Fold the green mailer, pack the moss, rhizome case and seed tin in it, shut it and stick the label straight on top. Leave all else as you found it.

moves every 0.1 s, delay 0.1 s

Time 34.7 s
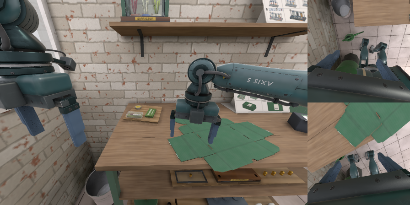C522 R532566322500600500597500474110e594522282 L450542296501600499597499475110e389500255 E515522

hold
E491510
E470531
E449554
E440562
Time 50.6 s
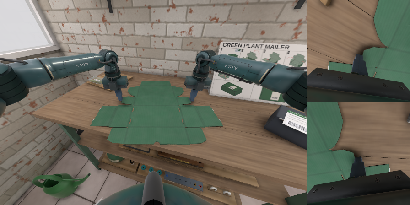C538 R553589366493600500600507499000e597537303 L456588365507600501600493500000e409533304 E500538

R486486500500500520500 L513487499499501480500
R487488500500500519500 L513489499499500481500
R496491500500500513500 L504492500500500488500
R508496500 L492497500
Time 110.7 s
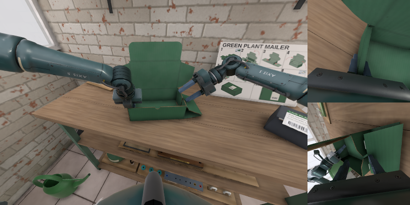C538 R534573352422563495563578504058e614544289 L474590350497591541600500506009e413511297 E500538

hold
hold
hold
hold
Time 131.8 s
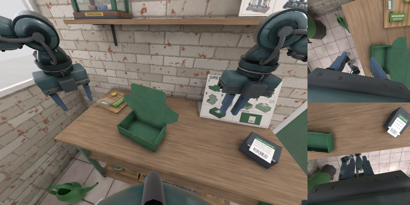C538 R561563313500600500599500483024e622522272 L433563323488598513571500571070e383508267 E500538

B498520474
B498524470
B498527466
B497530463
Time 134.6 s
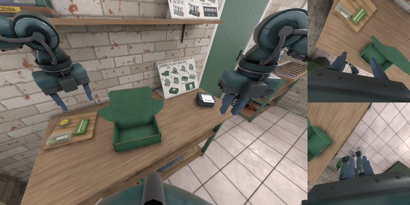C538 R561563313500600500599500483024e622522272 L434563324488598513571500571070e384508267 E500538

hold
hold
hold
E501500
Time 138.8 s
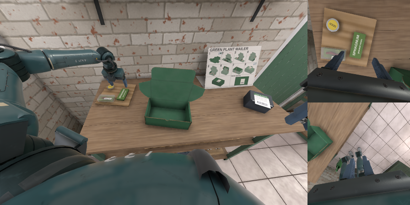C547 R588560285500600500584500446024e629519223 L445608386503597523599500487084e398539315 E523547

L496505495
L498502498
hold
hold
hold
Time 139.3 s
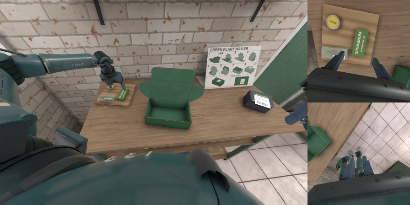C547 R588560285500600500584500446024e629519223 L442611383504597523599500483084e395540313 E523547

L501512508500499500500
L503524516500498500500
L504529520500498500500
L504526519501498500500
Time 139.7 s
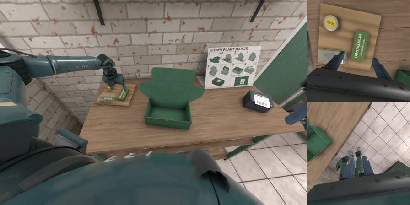C547 R588560285500600500584500446024e629519223 L443618387503597523599500485084e398541316 E523547

L502516512
hold
L500500500
hold
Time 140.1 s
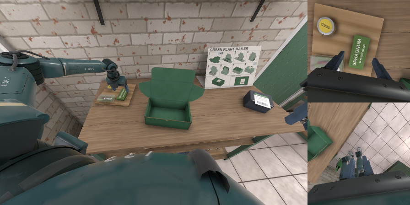C547 R588560285500600500584500446024e629519223 L444624391503597524599500486084e403544320 E523547

L500502500
L500510502
L500519503500499500500
L501524504e511505508
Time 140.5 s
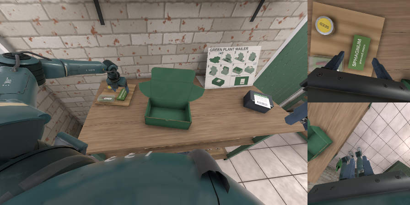C547 R588560285500600500584500446024e629519224 L444626392503597524599500486084e403544320 E523547

L501523504500499500500e510506506
L501513503500499500500e506504503
hold
hold
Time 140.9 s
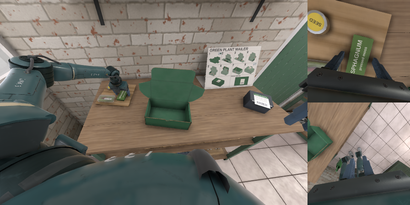C547 R588560285500600500584500446024e629519223 L444635393503597524599500488084e407548323 E523547

L499500500500500500497
L499500500500500500496
L500500500500500500497
hold
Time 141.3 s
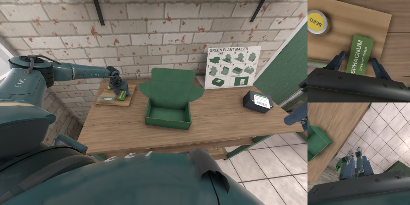C547 R588560285500600500584500446024e629519223 L444635393503597524599500488078e407548323 E523547

L500500500500500500497
hold
L500500500500500500497
hold
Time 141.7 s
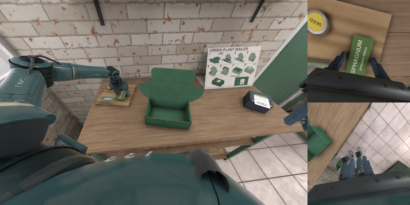C547 R588560285500600500584500446024e629519223 L444635393503597524599500488072e407548323 E523547

L500500500500500500497
hold
L500500500500500500497
hold
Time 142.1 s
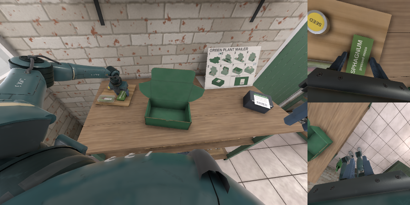C547 R588560285500600500584500446024e629519223 L444635393503597524599500488066e407548323 E523547

L500500500500500500497
hold
L500500500500500500497
hold
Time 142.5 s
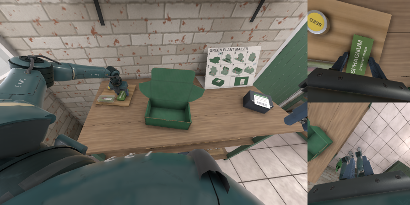C547 R588560285500600500584500446024e629519223 L444635393503597524599500488060e407548323 E523547

L500500500500500500497
hold
L500500500500500500497
hold
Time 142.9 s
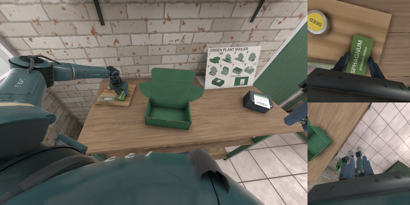C547 R588560285500600500584500446024e629519223 L444635393503597524599500488056e407548323 E523547

hold
hold
L500483498
L499465493
L498453481
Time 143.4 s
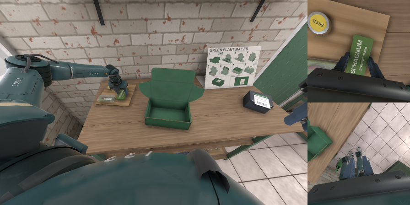C547 R588560285500600500584500446024e629519223 L444630392503597524599500488055e406547322 E523547

L499452468499500500500
L511462456496500500500
L525476448493500500500
L534488444491500501500
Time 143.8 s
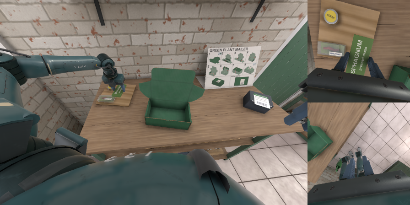C547 R588560285500600500584500446024e629519224 L446613378503598521599500488055e396541314 E523547

L537494442491501501500e503494502
L540497443493501501500
L543498447495500500500
L552499457499500500500
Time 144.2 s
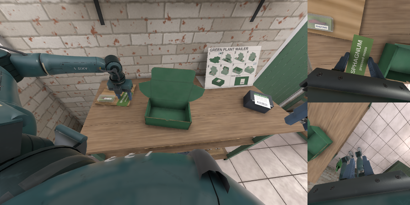C547 R588560285500600500584500446024e629519223 L462609354501599511599500487055e396538313 E523547

L559500469502501499500
L565500481505501499500e550491533
L566499489507501499500e559491532
L562498496507501498500e557494525
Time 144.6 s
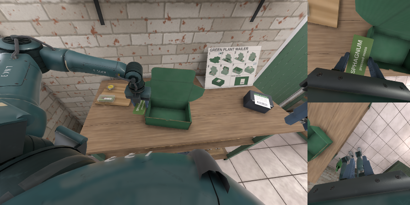C547 R588560285500600500584500446024e629519223 L487609342502599515599501486055e411536324 E523547

L553498499506501498500e550496517
L536499500e535499510
L521499500502500499500
L510500500
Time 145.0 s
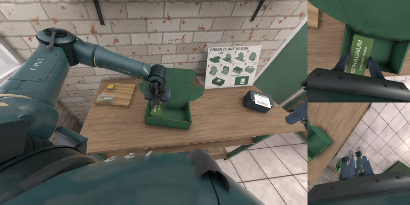C547 R588559285500600500584500446024e629519223 L505608341503597522599501486055e431533333 E523547

L504499501
hold
hold
L500500500501500500500
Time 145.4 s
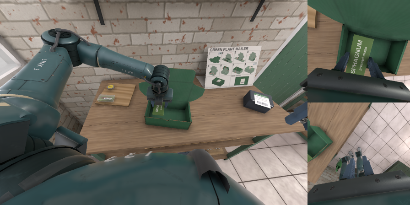C547 R588560285500600500584500446024e629519223 L508608342503597523599500486055e434534333 E523547

hold
hold
L499517511
L499534521
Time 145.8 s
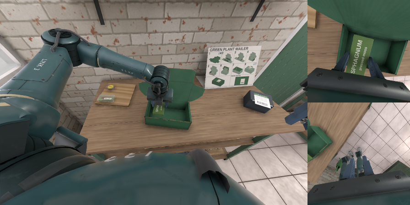C547 R588560285500600500584500446024e629519223 L508608342504597524599500486055e434534333 E523547

L498542517
L499540506500501500500
L500536500
L500532499
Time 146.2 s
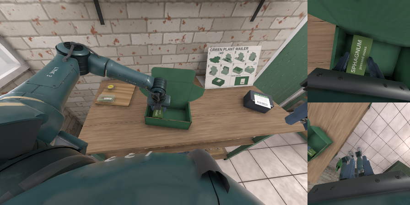C547 R588560285500600500584500446024e629519223 L508624347503597524599500485055e436542334 E523547

L500526500
L500520500
L500511500
hold
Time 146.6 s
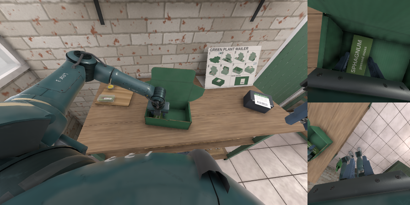C547 R588560285500600500584500446024e629519223 L508635348503597524599500485055e438549334 E523547

hold
hold
L500500500
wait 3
L500500500500500500511
hold
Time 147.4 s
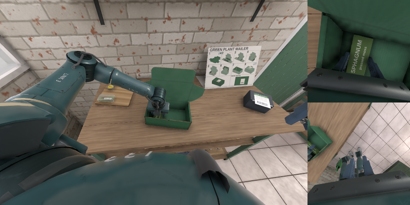C547 R588560285500600500584500446024e629519223 L508636348503597524599500485056e439549335 E523547

hold
hold
L500493500
L500474499
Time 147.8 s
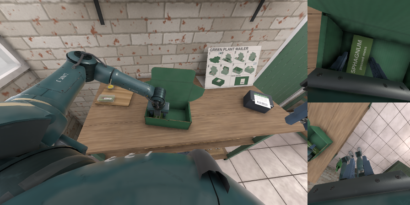C547 R588560285500600500584500446024e629519223 L508635348503597524599500485066e439549335 E523547

L503456497500500500504
L510447493
L521450488500499500515
L535462483501499500500
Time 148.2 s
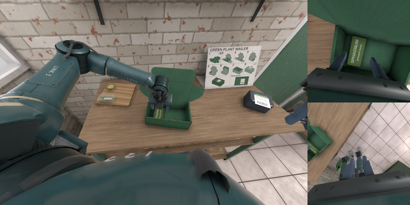C547 R588560285500600500584500446024e629519223 L511617346504597524599500485075e437541334 E523547

L531477482501496500500
L500490488498485500500
L465497496495474500500e477495497
L444501500493470499500
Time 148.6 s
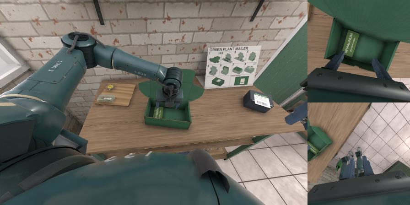C547 R588560285500600500584500446024e628519224 L518608340501597524600500495084e444536335 E523547

L437502502493469498500
L435501505494469498500
L435501508495470498500
L435501513496471498500
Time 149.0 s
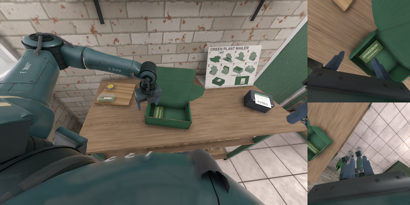C547 R588559285500600500584500446024e629519223 L489608341494599512590500544084e423536330 E523547

L437501519497472498500e451502471
L440501526498473500500
L443501532500474501500
L446502538502475503500
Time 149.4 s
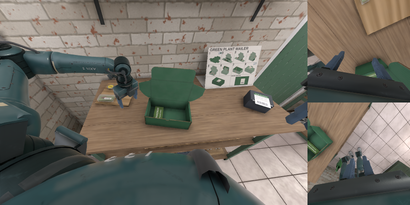C547 R588559285500600500584500446024e629519224 L463609350493600506564500577084e401538318 E523547

L448502543503475505500
L450503546503474507500
L454503545503473508500e509498508
L459503540502475508500e513496511
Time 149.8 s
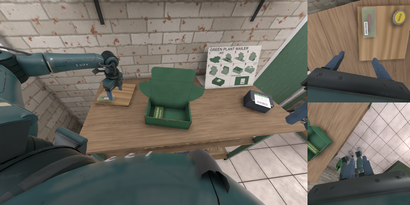C547 R588559285500600500584500446024e629519223 L441610368484599505531501595084e397540314 E523547

L467503533502480507500
L479502522501487505500
L489501512501493503500
L495500506
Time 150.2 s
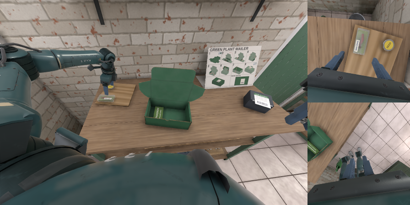C547 R588560285500600500584500446024e629519223 L429611379476597500506501600084e402540319 E523547

L499500502501499501500
L500500501
hold
hold
L491512500500501500500
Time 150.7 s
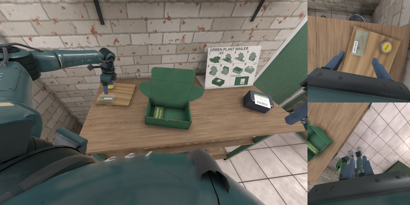C547 R588560285500600500584500446024e629519223 L428611381474597501503500600084e403540320 E523547

L481523500
L476529500500501500500
L478526501500501500500
L486516500500501500500
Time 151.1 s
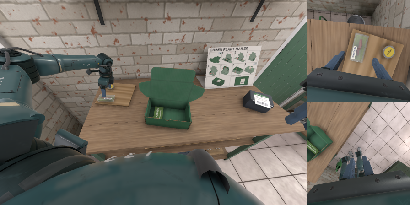C547 R588560285500600500584500446024e629519223 L422619381474597501504500600084e401542318 E523547

L496506500
hold
hold
L499510500
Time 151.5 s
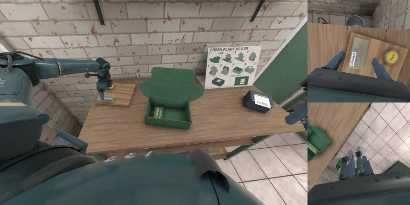C547 R588560285500600500584500446024e629519223 L418624381474597501505500600084e400544318 E523547

L497520500
L496525500
L496523500
L498514500
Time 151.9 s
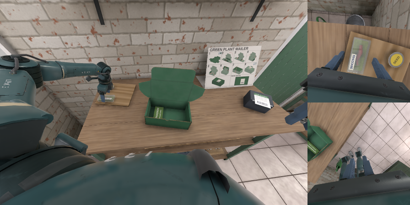C547 R588560285500600500584500446024e629519223 L417629381474597501505500600084e402546319 E523547

hold
hold
L500500500500500500497
L500500500500500500496
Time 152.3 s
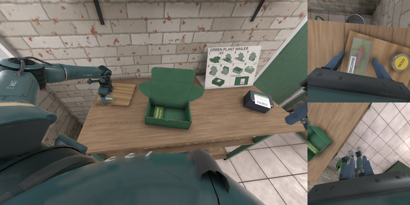C547 R588560285500600500584500446024e629519223 L417634381474597501505500600084e403548319 E523547

L500500500
L500500500500500500497
hold
L500500500500500500497
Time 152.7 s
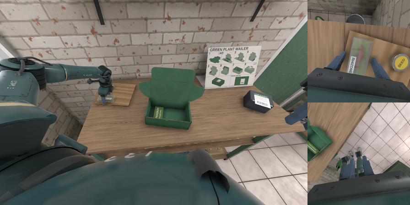C547 R588560285500600500584500446024e629519223 L417634381474597501505500600077e403548319 E523547

hold
L500500500500500500497
hold
L500500500500500500497
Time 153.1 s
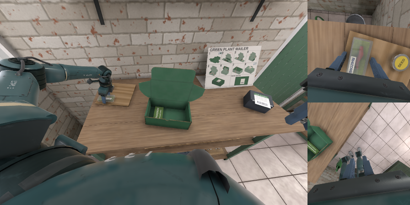C547 R588560285500600500584500446024e629519223 L417634381474597501505500600071e403548319 E523547

hold
L500500500500500500497
hold
L500500500500500500497
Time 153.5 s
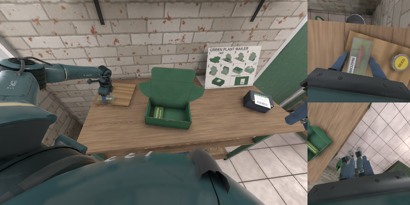C547 R588560285500600500584500446024e629519223 L417634381474597501505500600065e403548319 E523547

hold
L500500500500500500497
hold
L500500500500500500497
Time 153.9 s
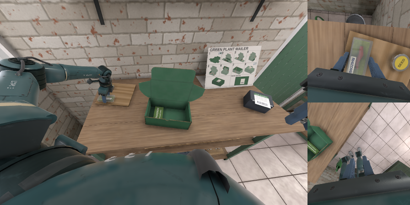C547 R588560285500600500584500446024e629519223 L417634381474597501505500600059e403548319 E523547

hold
L500500500500500500497
hold
L500500500500500500497
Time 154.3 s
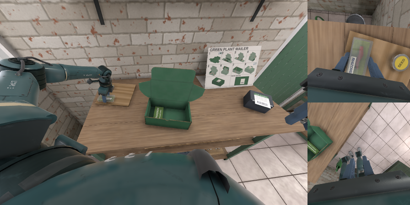C547 R588560285500600500584500446024e629519223 L417634381474597501505500600054e403548319 E523547

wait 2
L502483500500500500496
L507465500500500500508
L519453499
L531453496500501499500
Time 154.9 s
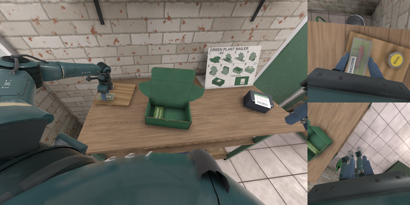C547 R588560285500600500584500446024e629519223 L418627381474597501505500600054e401545318 E523547

L542463484499510497500e497486497
L547477470498519495500e491490492
L548488459498525493500e489494490
L549494455497527492500
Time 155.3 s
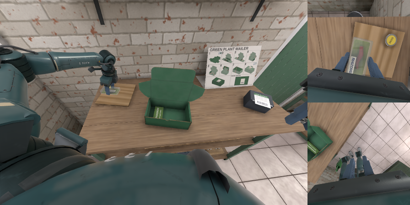C547 R588560285500600500584500446024e629519223 L434611375478598504519500598054e399540316 E523547

L551498453496527493500
L553499455496527494500
L555499459497526496500
L558500463498526498500e524495520
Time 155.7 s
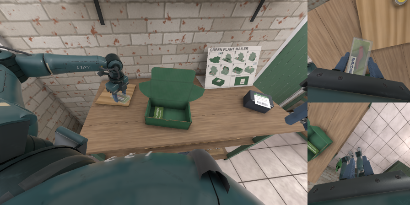C547 R588560285500600500584500446024e629519223 L455609356490599507555500584054e397539315 E523547

L561500470499527500500e537493527
L563500478501528501500e546492529
L565500484503529501500
L566499489505530502500
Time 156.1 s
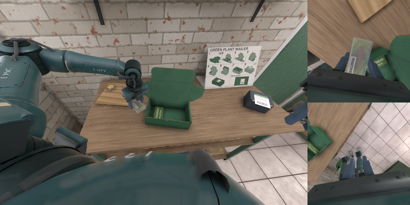C547 R588560285500600500584500446024e629519223 L481609343493599509583500556054e412537326 E523547

L567498494506531502500
L566498497506531501500
L560498499506528500500
L550499500506524500500
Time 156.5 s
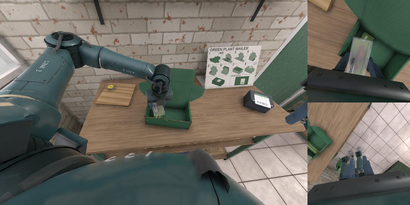C547 R588559285500600500584500446024e629519223 L509608339497598519599501514054e438536334 E523547

L534499500504517499500
L520499500502510499500
L509499501501505499500
hold
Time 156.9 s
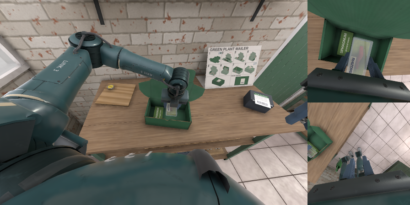C547 R588559285500600500584500446024e629519223 L524608339503597525599500487054e450536335 E523547

L501500500
L500500500500500500500
hold
hold
L502517508e506505500
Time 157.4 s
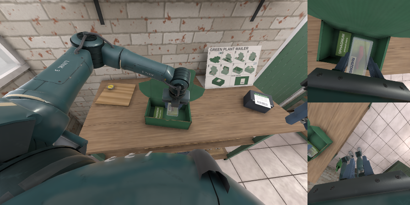C547 R588559285500600500584500446024e629519223 L525608339504597525599500485054e451536335 E523547

L505535514
L504542511
L501540504
L499535500
